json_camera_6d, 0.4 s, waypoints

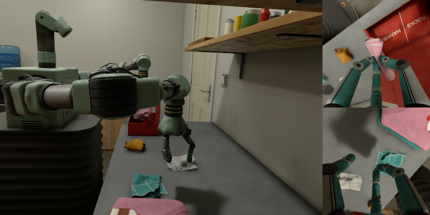R 33 170 745, -5 98 20, -100 -6 7, 38, tips 0 -61 146, 9 5 146, -9 5 147. L -113 -32 1308, -5 98 20, -9 -20 98, 1, tips 0 15 147, 6 -1 148, -4 -2 148. Base. Camera 443, 4 -98 -20
{"right": {"position": [0.033, 0.170, 0.745], "rotation": [-0.084, 0.193, -0.978, -0.995, -0.063, 0.074], "gripper": 0.038, "thumb": [0.000, -0.061, 0.146], "index": [0.009, 0.005, 0.146], "middle": [-0.009, 0.005, 0.147]}, "left": {"position": [-0.113, -0.032, 1.308], "rotation": [-0.995, -0.029, -0.097, -0.089, -0.199, 0.976], "gripper": 0.001, "thumb": [0.000, 0.015, 0.147], "index": [0.006, -0.001, 0.148], "middle": [-0.004, -0.002, 0.148]}, "base": [0.000, 0.000, 0.000]}

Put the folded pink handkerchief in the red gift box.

{"right": {"position": [0.033, 0.171, 0.744], "rotation": [-0.096, 0.193, -0.977, -0.994, -0.066, 0.085], "gripper": 0.038, "thumb": [0.000, -0.061, 0.147], "index": [0.008, 0.005, 0.147], "middle": [-0.009, 0.005, 0.147]}, "left": {"position": [-0.114, -0.036, 1.335], "rotation": [-0.995, -0.027, -0.096, -0.089, -0.204, 0.975], "gripper": 0.016, "thumb": [0.000, -0.004, 0.138], "index": [-0.019, 0.011, 0.130], "middle": [0.019, 0.011, 0.130]}, "base": [0.000, 0.000, 0.000]}
